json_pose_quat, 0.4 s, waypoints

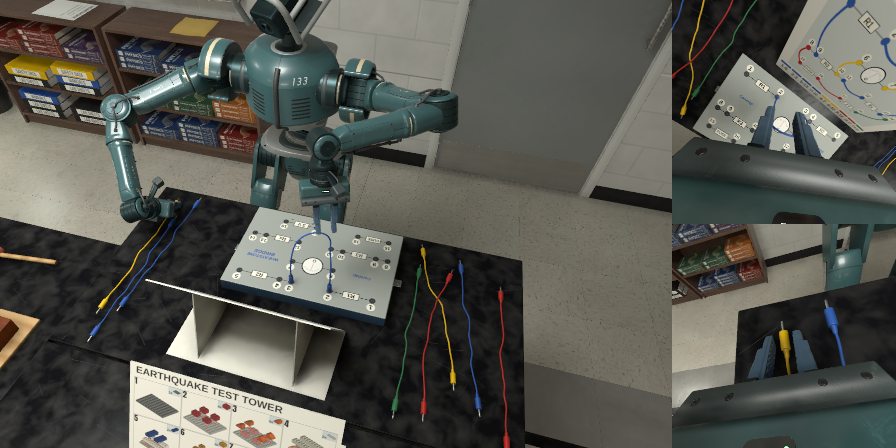R 298 -336 815, -79 -1 -62, -2 100 0, 26. L 498 244 1083, 27 12 -95, 42 -91 1, 26. Base. Camera 1206 442 1883, -66 -16 -73, -26 97 2
{"right": {"position": [0.298, -0.336, 0.815], "rotation": [0.438, 0.009, -0.899, 0.001], "gripper": 0.026}, "left": {"position": [0.498, 0.244, 1.083], "rotation": [0.029, -0.966, -0.212, -0.148], "gripper": 0.026}, "base": [0.000, 0.000, 0.000]}

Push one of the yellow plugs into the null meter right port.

{"right": {"position": [0.297, -0.336, 0.813], "gripper": 0.000}, "left": {"position": [0.498, 0.243, 1.083]}}
